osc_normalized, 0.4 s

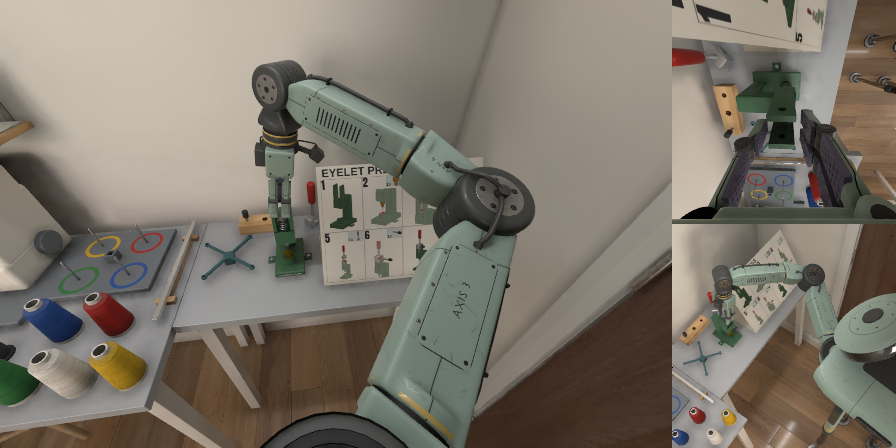R 727 118 220, 2 14 -99, -99 -12 -4, 42. Base. Camera 240 -1 583, 75 -1 -66, -1 -100 0

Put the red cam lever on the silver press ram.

[-0.003, 0.000, 0.169, -0.007, -0.005, 0.006, 0.26, 0.000, 0.000, 0.000]
